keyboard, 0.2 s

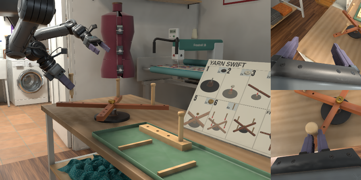R -290 187 1197, 56 74 36, 54 0 -84, 15. L -196 45 1668, 73 56 -39, -52 9 -85, 94. Base. Camera 331, 0 17 99, 100 0 0

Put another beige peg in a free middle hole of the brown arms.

R> w1 x15
